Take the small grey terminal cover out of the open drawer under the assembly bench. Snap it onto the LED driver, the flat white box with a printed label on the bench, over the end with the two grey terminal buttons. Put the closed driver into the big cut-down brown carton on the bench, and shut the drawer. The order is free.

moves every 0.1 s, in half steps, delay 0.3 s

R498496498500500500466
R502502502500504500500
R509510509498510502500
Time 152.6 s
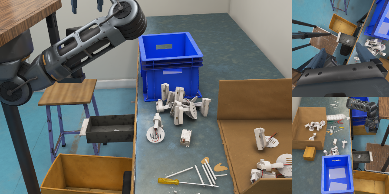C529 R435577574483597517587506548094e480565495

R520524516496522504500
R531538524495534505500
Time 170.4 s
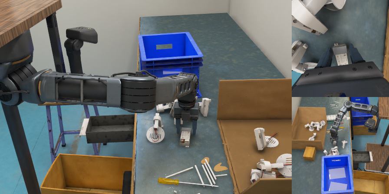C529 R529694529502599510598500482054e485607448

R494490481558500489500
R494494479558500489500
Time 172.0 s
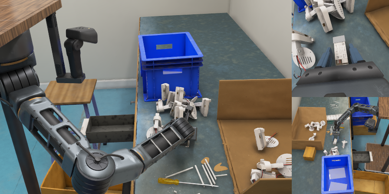C529 R528693521514563576598500482054e456644414

hold
R498498500500500500475
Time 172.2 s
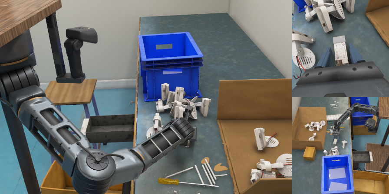C529 R528693522514563576598500482054e456644414

hold
hold
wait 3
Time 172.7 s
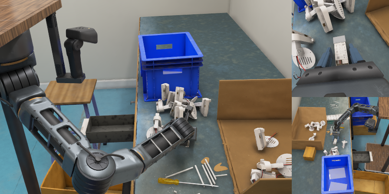C529 R528693522514563576598500482052e456644414

hold
hold
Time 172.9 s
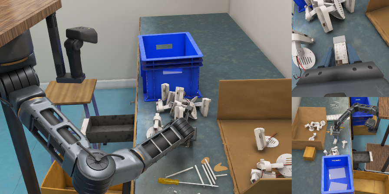C529 R528693522514563576598500482036e456644414

hold
hold
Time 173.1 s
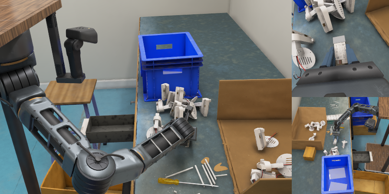C529 R528693521514563576598500482035e456644414

hold
hold
R498496500
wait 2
R502484500498502500500
R504472498498504502500
R510458499496510504500
R520448498493518505500
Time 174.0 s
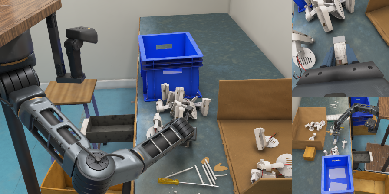C529 R528692521515563576598500481035e456643414

R535436496487530507500
R545434495485540508500
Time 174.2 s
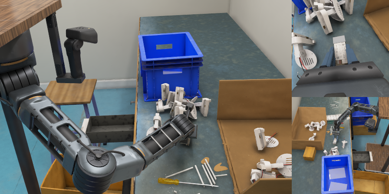C529 R529688521516565574598501478035e458639413

R559440495483552510500
R571448494483560510500e546402540
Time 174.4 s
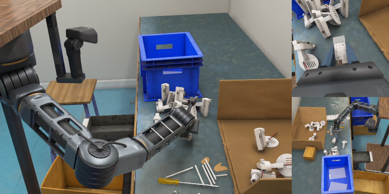C529 R533682521522568570595502468035e461629413

R581460494485566504500e544434550
R586472492490570501500
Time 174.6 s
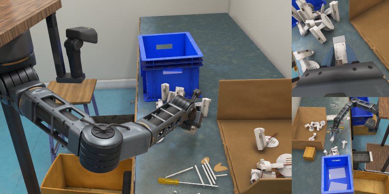C529 R539676520531574560587503451035e466617415

R590482490495570495500
R588498490497568490500
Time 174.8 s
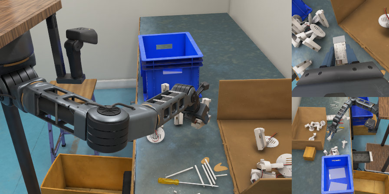C529 R548672520542578547573502432035e470610421

R586514492500568484500
R582526492502566482500
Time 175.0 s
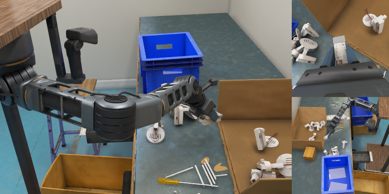C529 R557670519553578533554499416035e475608427

R571538492504558480500
R559544493506546481500
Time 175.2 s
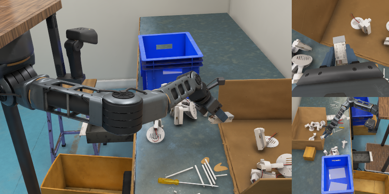C529 R567671518564575519532497405035e479611434

R543550493504534484500
R531550494503524488500
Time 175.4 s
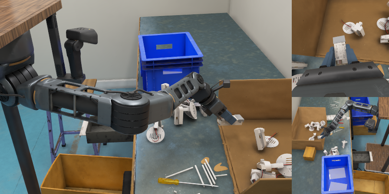C529 R575675518571570505510497401035e482617442

R517544496
R508536497500504498500
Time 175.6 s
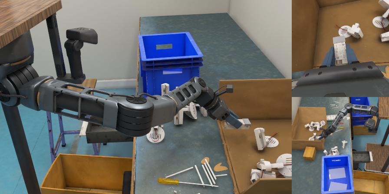C529 R581680517575566497497499400035e484623448

R502522498
R500512500
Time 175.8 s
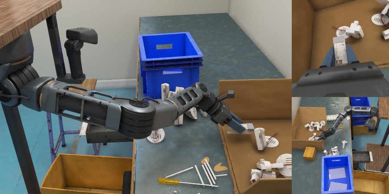C529 R583685517577564494492500400035e484628451

R498504500
hold
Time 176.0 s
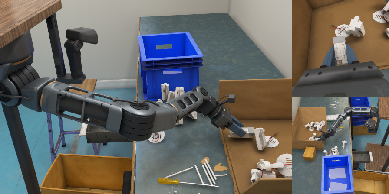C529 R584688517577563493491500400035e484629452

hold
hold
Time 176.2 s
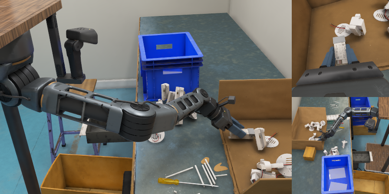C529 R584689517577563493491500400035e484630452

R498498498
R498502498
R498506500e501500506
R498506500
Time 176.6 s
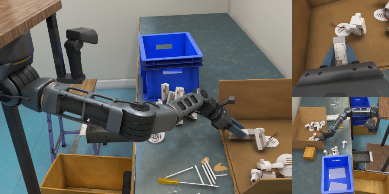C529 R584689517577563493491500400035e484630452

R498504500
R498506500
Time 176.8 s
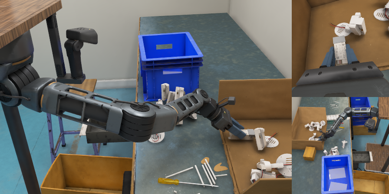C529 R584690517577564493491500400035e484630453

R498496500
hold
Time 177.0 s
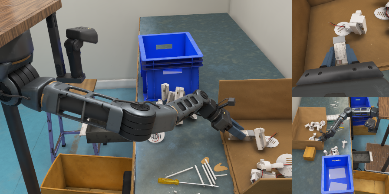C529 R584691517577563493491500400035e484631453

hold
hold
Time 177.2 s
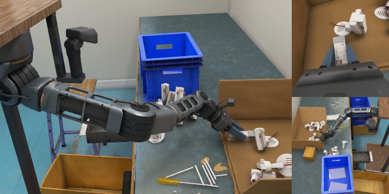C529 R584691517577563493491500400035e484631453

hold
hold
R498496500500500500519
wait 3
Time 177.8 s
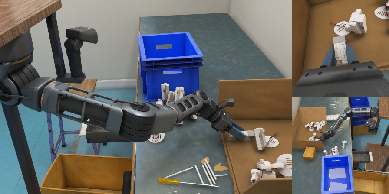C529 R584691517577563493491500400035e484631453

hold
hold
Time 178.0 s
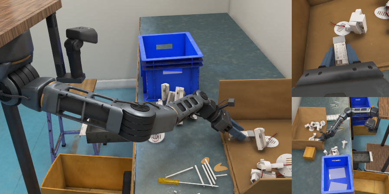C529 R584691517577563493491500400049e484631453

hold
hold
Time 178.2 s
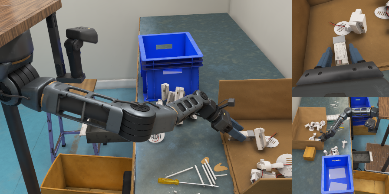C529 R584691517577563493491500400054e484631453

R498494500
R498486500e500490502
R498474500e500478502
R498462500e502468502
R498454500e502462502
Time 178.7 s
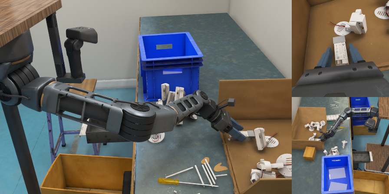C529 R584690517577563493491500400054e484630453

R498444500e502454500
R498446500e500454500
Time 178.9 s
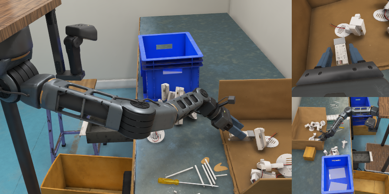C529 R584687517577563493491500400054e484626453

R498450500e500456502
R498452500e500456502
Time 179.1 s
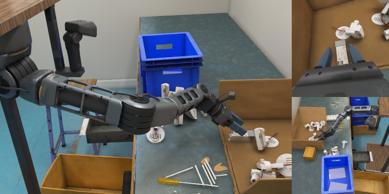C529 R584681517577563493491500400054e484621453

R498450500e500456502
R498452500e500456502
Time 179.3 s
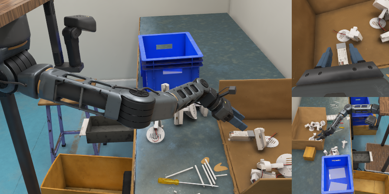C529 R584676517577563493491500400054e484616452

R498454498e502456502
R498454498e502458502
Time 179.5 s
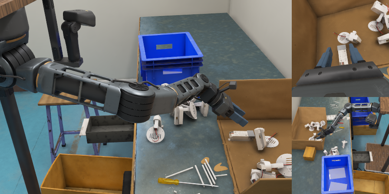C529 R584671517577563493491500400054e484611452

R498454500e500458502
R498452500e500456502
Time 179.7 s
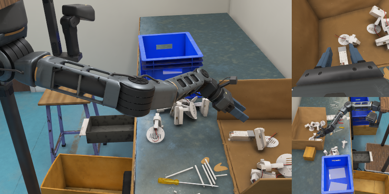C529 R584666517577563493491500400054e484606452

R498450500e502456502
R498454500e502460502
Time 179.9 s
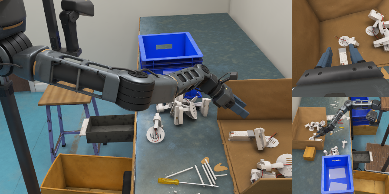C529 R584661517577563493491500400054e484602452

R498458500e500464502
R498458500e500462504
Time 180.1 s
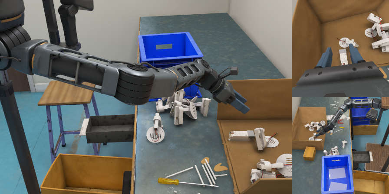C529 R584657517577563493491500400054e484597452

R498458500e500458504
R498466500e500464504
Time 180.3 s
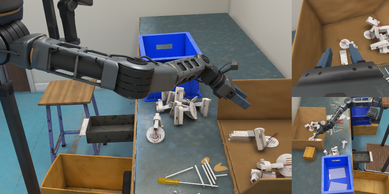C529 R584653517577563493491500400054e484593452

R498480500e500480502
hold
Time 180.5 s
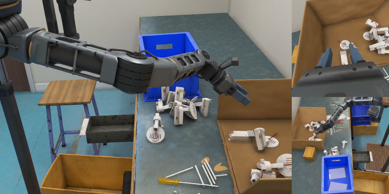C529 R584648517577563493491500400054e484588453

hold
hold
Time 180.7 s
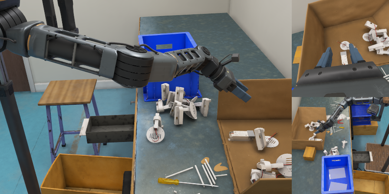C529 R584646517577563493491500400054e484586453

hold
hold
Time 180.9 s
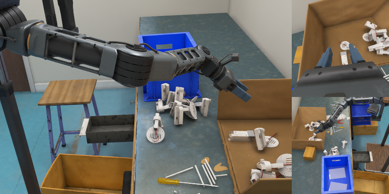C529 R584646517577563493491500400054e484586453

R486496502
R471494509
R450496514
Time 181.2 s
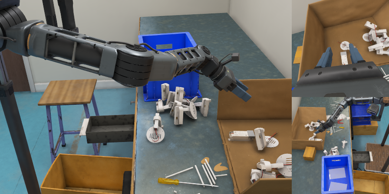C529 R584646517577563493491500400054e484586453

R429498522
R408502529500500502500
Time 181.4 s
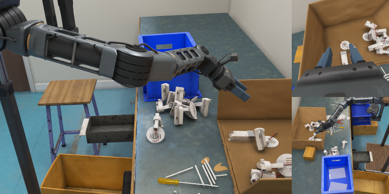C529 R581646518577563493491500400054e483586452

R391504537500498504500e493508487
R378508542497496506500e495506491
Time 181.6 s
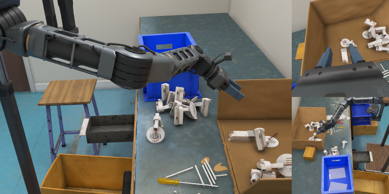C529 R574646520577563493491500400054e482587449

R372510541497494508500e496510498
R372514541497492512500e498514504
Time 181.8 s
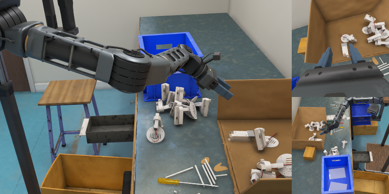C529 R563647524576564494492500400054e481588448

R372514543494490513500e501514512
R372514541494490513500e502514516
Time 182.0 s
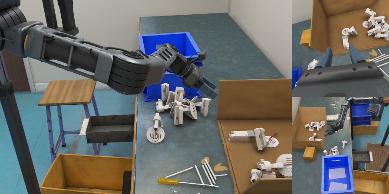C529 R549648528575566495494499400054e481589447

R368518541494488513500
R366518541496488516500
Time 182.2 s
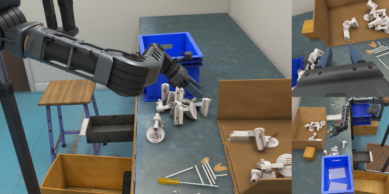C529 R536650533572569496498497400054e481590448

R366518541496488516500e506516535
R371516537496488514500e517492546
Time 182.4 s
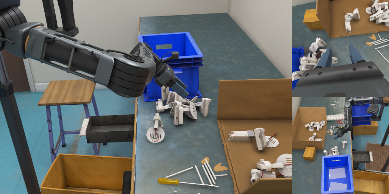C529 R522652537569573498502495400054e481592450

R367518537496486514500e523478561
R367518535496486514500e520484571
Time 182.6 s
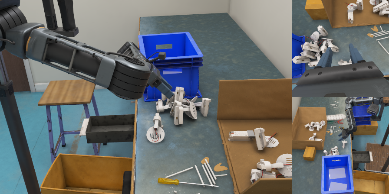C529 R508654541565576500507494400054e481594453

R369518533496488514500e518482583
R369520533496488514500e515486592
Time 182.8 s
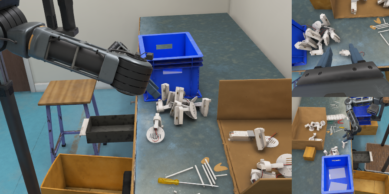C529 R494656545561579503513493401054e484592459

R367522533496486514500e510492600
R367524531498486514500e500506601
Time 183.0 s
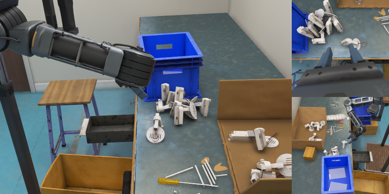C529 R480659548557582504517493402054e486591467

R370524529499486512500e491512608
R368526529499486512500e483520611
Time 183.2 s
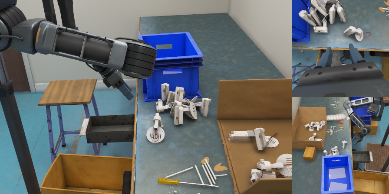C529 R466661552553585506523493403054e487590478

R368528529499486512500e474522616
R370534527498486514500e464538602
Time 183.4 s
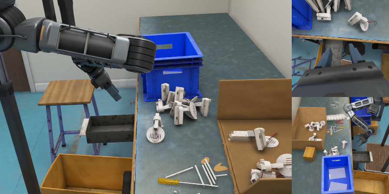C529 R452664555549587508528493404054e486591490

R372538525500486514500e454558583
R379546522501486512500e445568572
